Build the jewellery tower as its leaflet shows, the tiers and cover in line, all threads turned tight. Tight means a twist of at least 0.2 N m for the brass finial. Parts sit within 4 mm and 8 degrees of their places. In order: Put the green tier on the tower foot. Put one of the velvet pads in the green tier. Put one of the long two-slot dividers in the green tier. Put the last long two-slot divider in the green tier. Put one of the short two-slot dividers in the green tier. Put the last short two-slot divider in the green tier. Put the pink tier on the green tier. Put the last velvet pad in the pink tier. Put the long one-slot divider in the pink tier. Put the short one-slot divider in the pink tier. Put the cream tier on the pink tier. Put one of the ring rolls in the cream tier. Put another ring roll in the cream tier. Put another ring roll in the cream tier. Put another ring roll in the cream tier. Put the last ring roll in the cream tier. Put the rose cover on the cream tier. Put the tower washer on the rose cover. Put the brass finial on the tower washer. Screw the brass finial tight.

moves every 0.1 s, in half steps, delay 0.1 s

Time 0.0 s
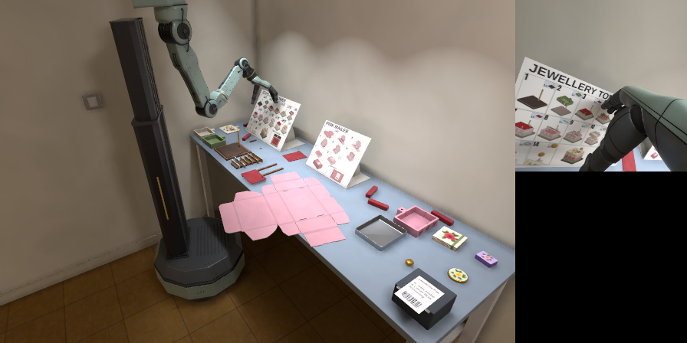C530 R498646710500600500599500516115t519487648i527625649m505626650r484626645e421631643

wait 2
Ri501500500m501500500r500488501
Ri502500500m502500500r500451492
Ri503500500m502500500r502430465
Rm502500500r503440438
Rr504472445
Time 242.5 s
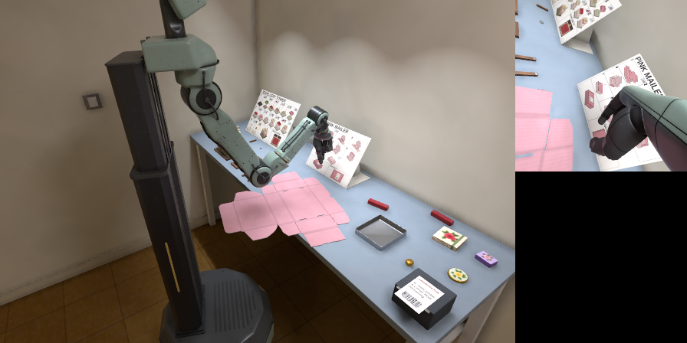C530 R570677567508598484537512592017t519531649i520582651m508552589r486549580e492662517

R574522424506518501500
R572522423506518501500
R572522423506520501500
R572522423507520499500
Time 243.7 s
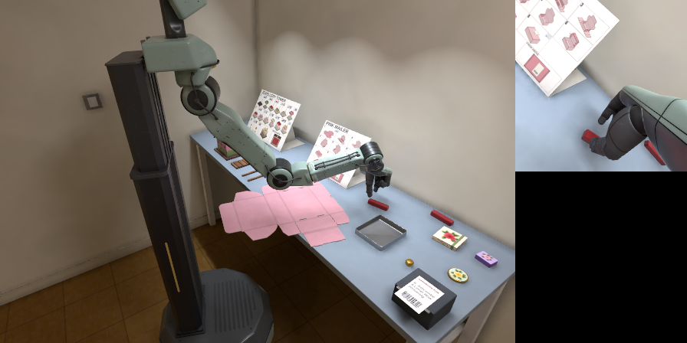C530 R615692519500600499572501570017t519531649i520582651m508552589r486549580e512652497

R519526483501506498500
R506516496
R500504500
hold
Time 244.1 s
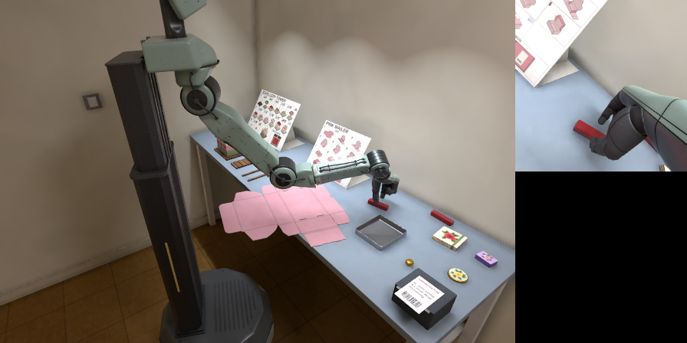C530 R619696515500600500574500567017t519531649i520582651m508552589r486549580e515649495

hold
hold
R500514504
R499528506
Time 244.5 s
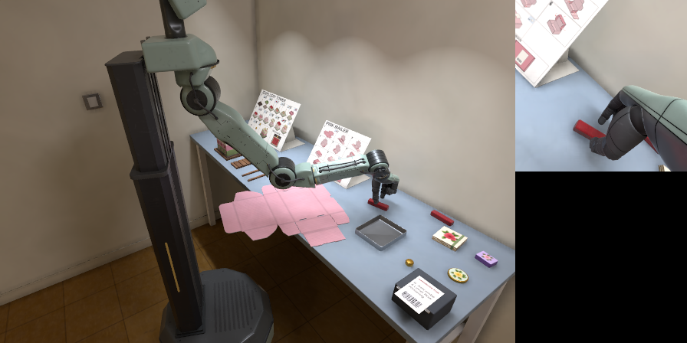C530 R619697515500600500574500567017t519531649i520582651m508552589r486549580e514650495

R498532504
R500524500
R500514500
hold
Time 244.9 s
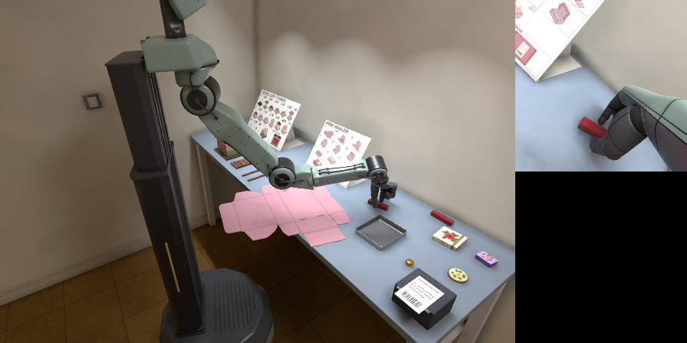C530 R619702515500600500574500567017t519531649i520582651m508552589r486549580e514650495

hold
Rt500502500i500496500
Rt500505500i500493500
Rt500505500i500493500
Rt500505500i501493500
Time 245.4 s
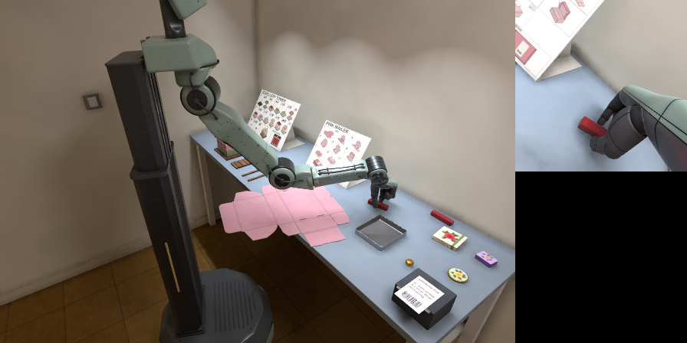C530 R619702515500600500574500567012t519534649i520577651m508552589r486549580e514650495

Rt500504500i501493500
Rt500502499i501495498
Rt500506498i501492497m500500497r500500497
Rt501507498m500500496r500500496
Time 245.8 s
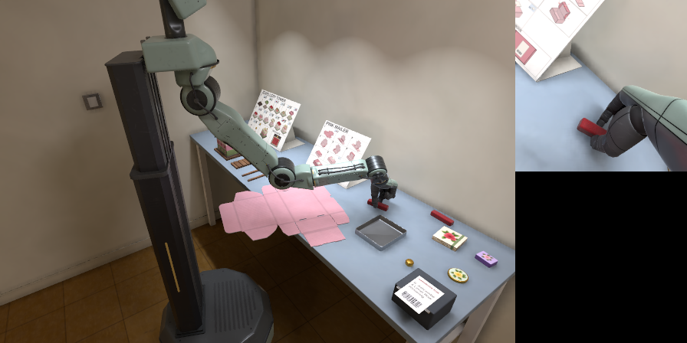C530 R619702516500600500574500567009t519534649i521573650m508552589r486549579e514650495

R500498500t501509498
R500488500m500500496r500500497
R500478500m500500496r500500497
R500472500
